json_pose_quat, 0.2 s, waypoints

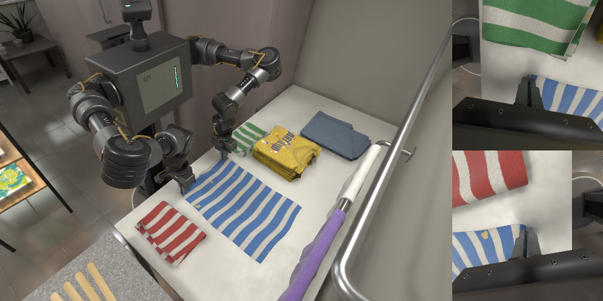R 379 -177 833, 4 0 -100, -100 7 -4, 5. L 399 70 833, 5 0 -100, 100 -7 5, 4. Base. Camera 821 -550 1649, -39 58 -72, 81 59 4
{"right": {"position": [0.379, -0.177, 0.833], "rotation": [0.015, -0.682, 0.731, -0.017], "gripper": 0.005}, "left": {"position": [0.399, 0.070, 0.833], "rotation": [0.017, 0.731, 0.682, 0.016], "gripper": 0.004}, "base": [0.000, 0.000, 0.000]}

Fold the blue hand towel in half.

{"right": {"position": [0.379, -0.178, 0.838], "rotation": [0.015, -0.682, 0.731, -0.016], "gripper": 0.007}, "left": {"position": [0.399, 0.070, 0.837], "rotation": [0.016, 0.731, 0.682, 0.015], "gripper": 0.006}}
